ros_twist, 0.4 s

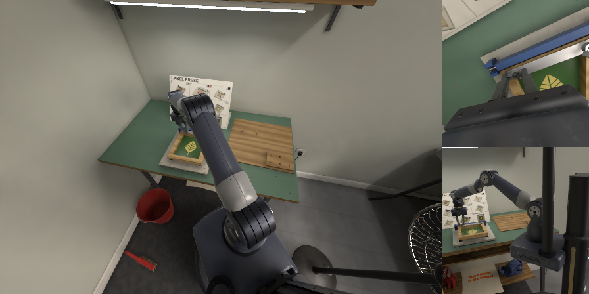R 699 37 74, 0 0 -100, -71 -71 0, 30. Base. Camera 10 121 729, 56 -27 -79, -44 -90 0

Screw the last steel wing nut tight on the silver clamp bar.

twist: {linear: {x: 0.000, y: 0.000, z: 0.000}, angular: {x: 0.00, y: 0.00, z: 1.42}}
gripper: {position: 0.045}
cmd_vel: {linear: {x: 0.000, y: 0.000}, angular: {z: 0.000}}
